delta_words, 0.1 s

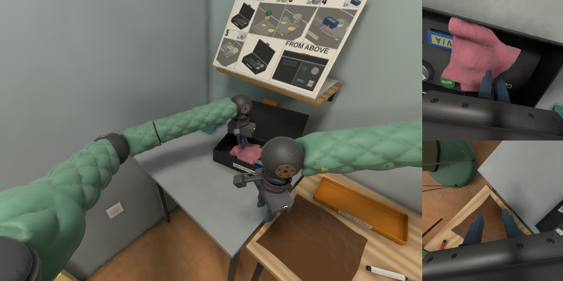R 149 503 302, 0 100 0, -26 0 97, 37. L 139 595 686, 11 99 -5, -85 12 51, 6. Base. Head 20 39. Camera 675, 0 64 77, 100 0 0

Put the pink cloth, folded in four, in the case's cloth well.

R right 0 L left 20 down 23 away 16 tipnear 3 tipright 1 B500500500 E500499
